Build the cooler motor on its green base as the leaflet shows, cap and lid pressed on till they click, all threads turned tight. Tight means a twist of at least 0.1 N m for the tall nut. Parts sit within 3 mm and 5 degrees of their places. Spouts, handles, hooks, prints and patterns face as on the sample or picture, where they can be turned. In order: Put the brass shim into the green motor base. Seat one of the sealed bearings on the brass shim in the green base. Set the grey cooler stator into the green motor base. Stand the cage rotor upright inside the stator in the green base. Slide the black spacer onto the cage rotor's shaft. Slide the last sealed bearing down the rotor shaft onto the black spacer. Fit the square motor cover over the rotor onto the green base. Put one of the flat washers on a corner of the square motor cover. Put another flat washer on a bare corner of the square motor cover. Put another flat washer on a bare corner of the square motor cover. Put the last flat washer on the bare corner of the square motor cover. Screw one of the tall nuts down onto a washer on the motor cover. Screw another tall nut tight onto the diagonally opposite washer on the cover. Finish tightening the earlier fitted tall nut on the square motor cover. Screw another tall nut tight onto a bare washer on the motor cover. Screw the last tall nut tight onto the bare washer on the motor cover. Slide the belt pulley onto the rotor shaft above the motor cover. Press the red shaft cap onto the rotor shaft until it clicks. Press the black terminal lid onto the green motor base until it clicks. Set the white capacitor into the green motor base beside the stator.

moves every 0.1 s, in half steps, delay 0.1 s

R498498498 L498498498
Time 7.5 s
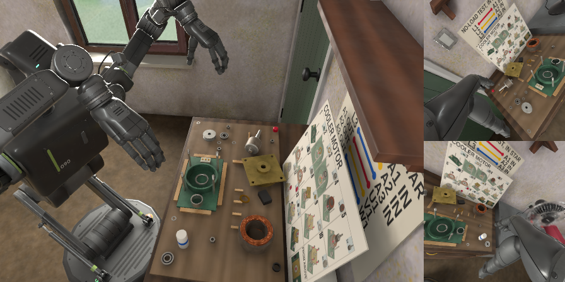C545 R455617357500600500587500450096t515488623i521606624m504606625r487607622l472604602e386588308 L491614446500600500413500550096t515512623i521394624m504394625r487393622l472396602e437607516

R498500498
Re500496500 L498500498e500498504
Re498490500 Le499494506
Re496484498 Le499490508
R498502498e498482498 Le499486510
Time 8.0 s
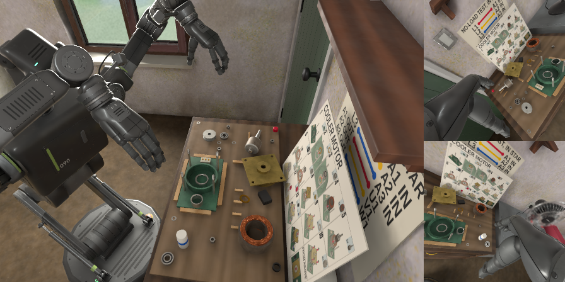C545 R455617357500600500587500450096t515488623i521606624m504606625r487607622l472604602e385587308 L491614446500600500413500550096t515512623i521394624m504394625r487393622l472396602e437606517

Re496476498 Le497482512
R498502498e496472498 L498500498e497480514
Re496470498 Le497480514
Re496470498 Le497478514
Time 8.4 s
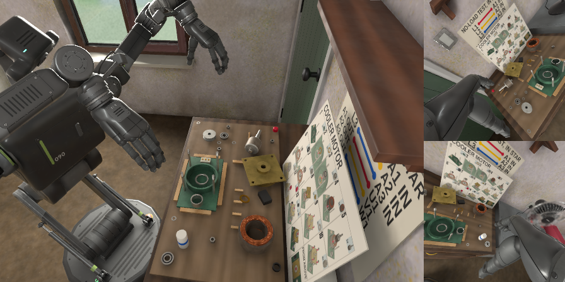C545 R455617357500600500587500450096t515488623i521606624m504606625r487607622l472604602e384583308 L491614446500600500413500550096t515512623i521394624m504394625r487393622l472396602e436603519

R498500498e496470498 Le497478512
Re498470498 Le497478512
Re498468500 Le497480512
Re498470500 Le497480510
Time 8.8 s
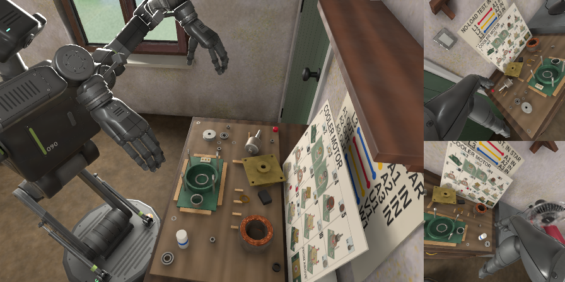C545 R455617357500600500587500450096t515488623i521606624m504606625r487607622l472604602e383577307 L491614446500600500413500550096t515512623i521394624m504394625r487393622l472396602e436598521

Re500472500 L498498500e499484510
R498498498e500476500 Le499486508
Re500480500 L498496498e499488506
R498498498e502486500 Le500492504
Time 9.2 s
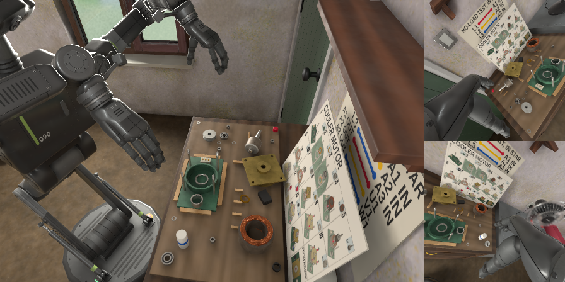C545 R455617357500600500587500450096t515488623i521606624m504606625r487607622l472604602e383571307 L490614446500600500413500550096t515512623i521394624m504394625r487393622l472396602e435594523

R498496498e502488502
L498496498
hold
hold
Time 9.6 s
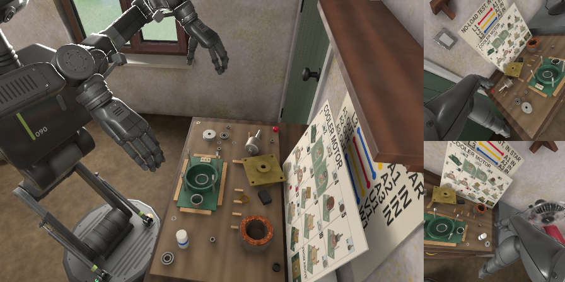C545 R455617357500600500587500450096t515488623i521606624m504606625r487607622l472604602e383569307 L490614446500600500413500550096t515512623i521394624m504394625r487393622l472396602e435593524

hold
hold
R498498500502500500500
R496502504506500501500
R493506511514502503500
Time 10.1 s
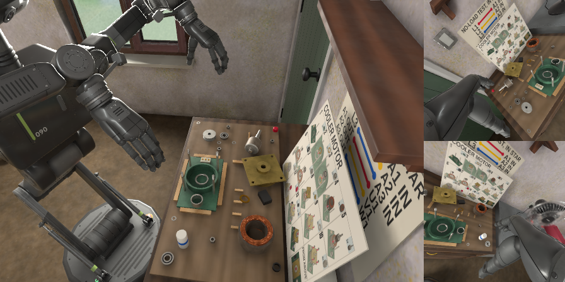C545 R455617357500600501587500450096t515488623i521606624m504606625r487607622l472604602e383569307 L490614446500600500413500550096t515512623i521394624m504394625r487393622l472396602e435593524

R488510519523504506500e497508490
R484512526531506507500e497510488
R483512534539506508500e494516482
R480510540547508512500e496524480
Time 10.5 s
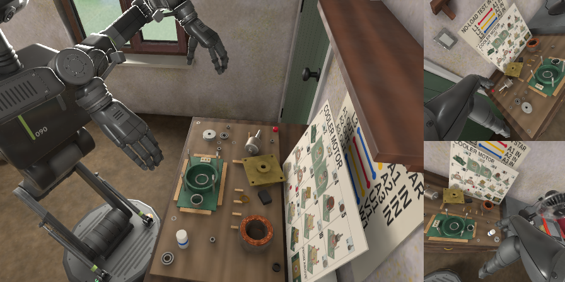C545 R453619362496598517585512449096t515488623i521606624m504606625r487607622l472604602e383571305 L490614446500600500413500550096t515512623i521394624m504394625r487393622l472396602e435592524

R476508546554510515500e496528478
R475500553560514517500e494532474
R471490557568518520500e489532473
R471476557574522523500e485536469
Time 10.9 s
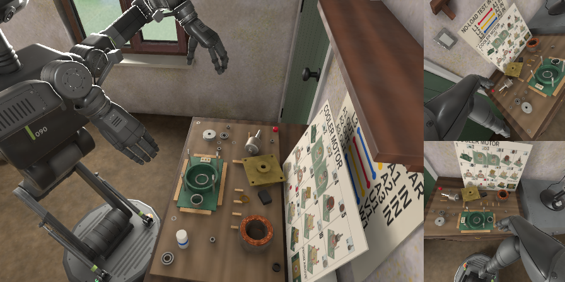C545 R448620374489584553578540452096t515488623i521606624m504606625r487607622l472604602e382576300 L490614446500600500413500550096t515512623i521394624m504394625r487393622l472396602e435593524

R473462555581526529500e485540469
R477448550586530534500e483546467
R482432540590532538500e481550468
R490418525592536544500e477554466
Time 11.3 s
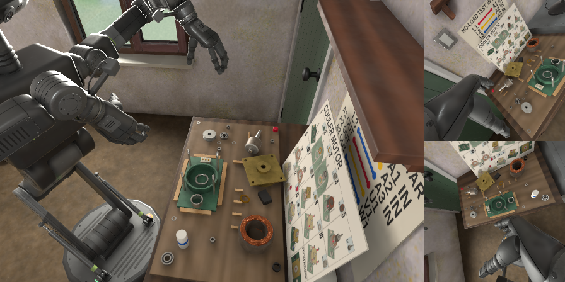C545 R443611386490541591559576472096t515488623i521606624m504606625r487607622l472604602e378583294 L490614446500600500413500550096t515512623i521394624m504394625r487393622l472396602e435593524

R499406506597538549500e473550468
R508398483600540557500e467554467
R520396458604540561500e463558469
R530404433605540567500e463560471
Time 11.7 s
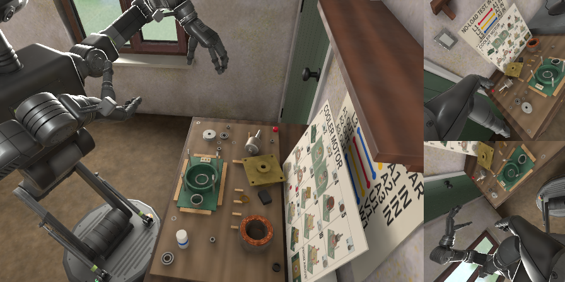C545 R445590387514476596525595520096t515488623i521606624m504606625r487607622l472604602e373593288 L490614446500600500413500550096t515512623i521394624m504394625r487393622l472396602e435593524

R540416408605540571500e457554474
R546432385605538575500e454550476
R548452367606536577500e454552480
R548478351610536578500e448552481
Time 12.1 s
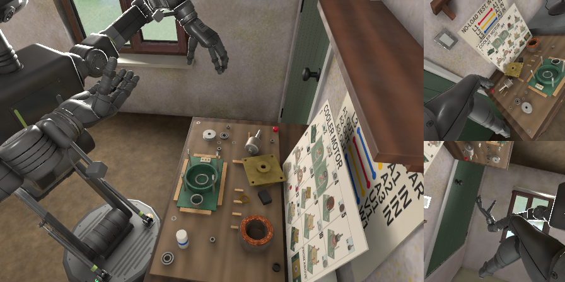C545 R455572367559439552497563577096t515488623i521606624m504606625r487607622l472604602e364604282 L490614446500600500413500550096t515512623i521394624m504394625r487393622l472396602e435593524

R548502343610536580500
R543528339612538582500
R534550346610540582500
R518568366602540577500
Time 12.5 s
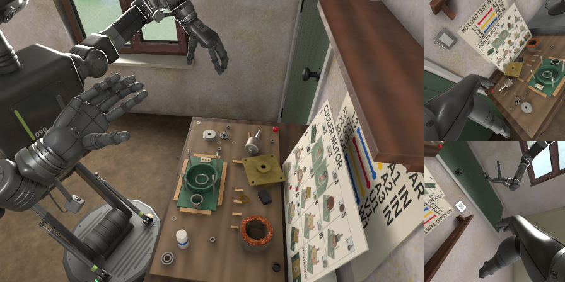C545 R466575334594467492505491599096t515488623i521606624m504606625r487607622l472604602e354612279 L490614446500600500413500550096t515512623i521394624m504394625r487393622l472396602e435593524

R504574391589538568500
R492578412580538563500
R481580427574538559500
R468582439567538556500
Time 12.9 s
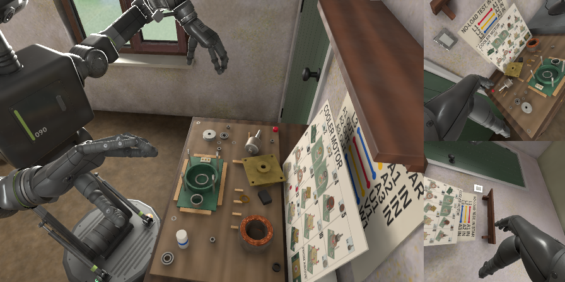C545 R467593312590527465544448573096t515488623i521606624m504606625r487607622l472604602e347614278 L490614446500600500413500550096t515512623i521394624m504394625r487393622l472396602e435593524

R457584450563536554500
R448582461559536551500e482508500
R443576469555536549500
R438574478549534548500
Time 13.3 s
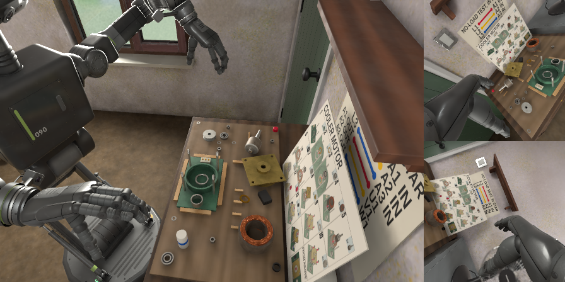C545 R457611302563571468578447533096t515488623i521606624m504606625r487607622l472604602e342615277 L490614446500600500413500550096t515512623i521394624m504394625r487393622l472396602e435593524

R434566486544532544500
R435558492538532541500
R435548494534530539500
R440540500527526536500e490502499
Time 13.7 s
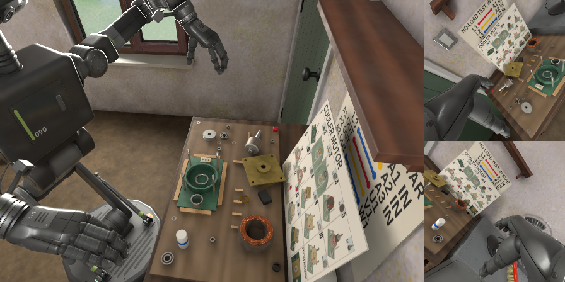C545 R443625300532593482595467500096t515488623i521606624m504606625r487607622l472604602e338615277 L490614446500600500413500550096t515512623i521394624m504394625r487393622l472396602e435593524

R442534501523522532500e494506501
R448530503521520528500
R456522500516518525500
R464518501512514519500
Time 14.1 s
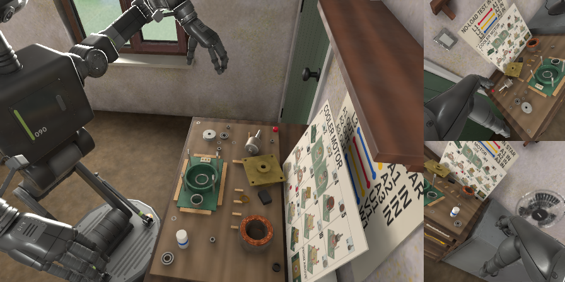C545 R431632301510599495598489482096t515488623i521606624m504606625r487607622l472604602e336615277 L490614446500600500413500550096t515512623i521394624m504394625r487393622l472396602e435593524

R472512501507510515500
R480508502507506509500
R490502501505504506500
hold
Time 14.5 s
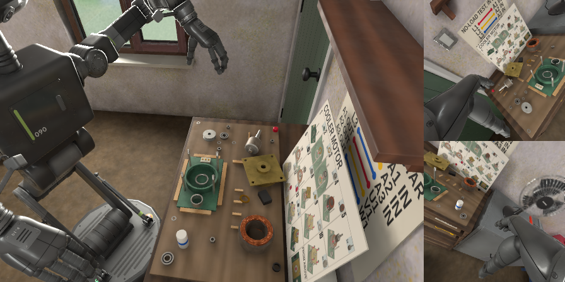C545 R426635302501600500597499475096t515488623i521606624m504606625r487607622l472604602e335615277 L490614446500600500413500550096t515512623i521394624m504394625r487393622l472396602e435593524

hold
R500500498
hold
B501500502
B506500512
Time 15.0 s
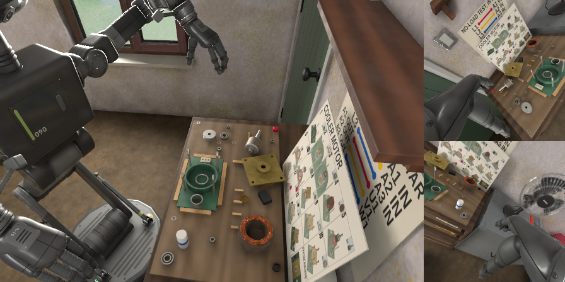C545 R426635302500600500597500475096t515488623i521606624m504606625r487607622l472604602e335615277 L490614446500600500413500550096t515512623i521394624m504394625r487393622l472396602e435593524

B514499527
B522499544
B529498558
B534499567
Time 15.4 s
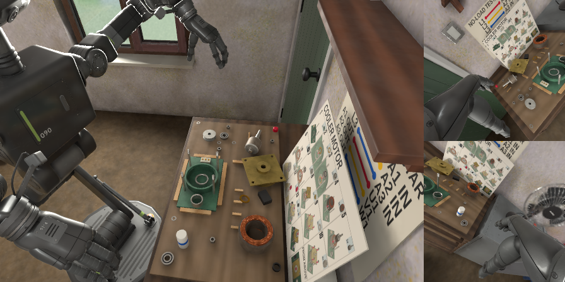C545 R440635305500600500599500484096t515488623i521606624m504606625r487607622l472604602e348615273 L491613455500600500409500541096t515512623i521394624m504394625r487393622l472396602e431593526

B535499569
B535499569
B530499561
B525499551
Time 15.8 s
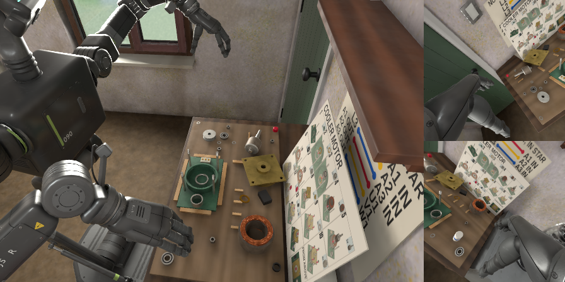C545 R470635313500600500600500501096t515488623i521606624m504606625r487607622l472604602e388615266 L494614470500600500403500525096t515512623i521394624m504394625r487393622l472396602e420593531

B518499535
B509499517
hold
hold
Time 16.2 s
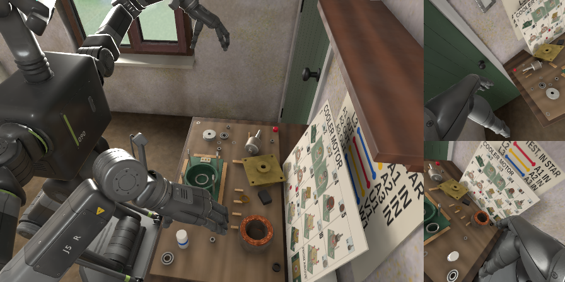C545 R487635322499600500599501513096t515488623i521606624m504606625r487607622l472604602e411615266 L494614480500600500401500514096t515512623i521394624m504394625r487393622l472396602e413593532

hold
hold
hold
hold
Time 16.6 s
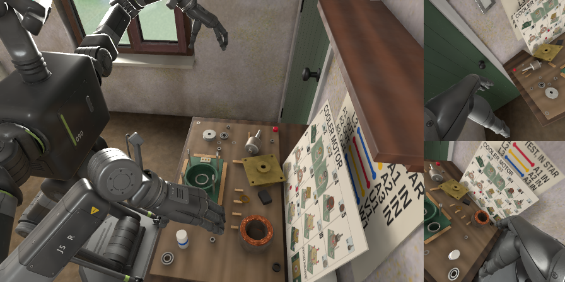C545 R486635322500600500599500512096t515488623i521606624m504606625r487607622l472604602e410615266 L492613480500600500401500514096t515512623i521394624m504394625r487393622l472396602e413593532

hold
R498498499
hold
hold
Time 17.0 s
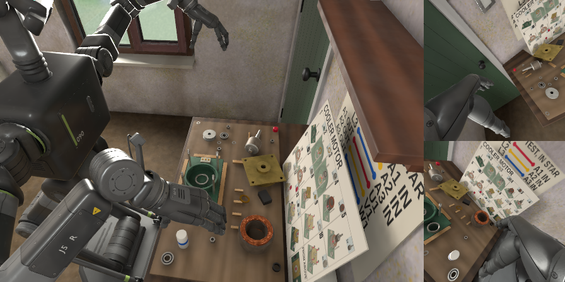C545 R486635322500600500599500512096t515488623i521606624m504606625r487607622l472604602e410615266 L493614480500600500401500514096t515512623i521394624m504394625r487393622l472396602e413593532

hold
Rm500497500
Ri498500500m500480498r500487501l500497502
Ri496500500m500453483r500460494l502476507
Ri495500500m502444459r502439468l506444494
Rm502460454r503448451l507439465
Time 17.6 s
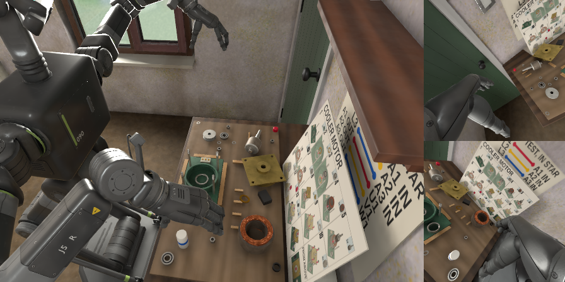C545 R486635322500600500599500512092t515488623i519606624m504584622r487591622l472598606e410615266 L493614480500600500401500514096t515512623i521394624m504394625r487393622l472396602e413593532

Ri498500500m502483466r502474452l505461454
Rr501495473l502489464
Rl500500487
Rt500501500i500499500m500500499l500501494
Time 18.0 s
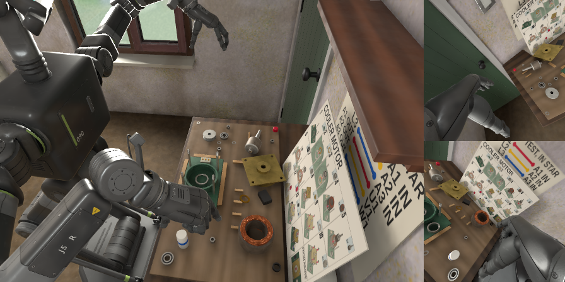C545 R486635322500600500599500512072t515488623i516605624m506543576r490540569l479538565e410615266 L493614480500600500401500514096t515512623i521394624m504394625r487393622l472396602e413593532

R502490501500504500500t500506501i500493501r500500499
R503478503500508500500t500512501i500489501
R513480514500516500500t500515501i500486501
R523496530500522500500t500513500i500486500
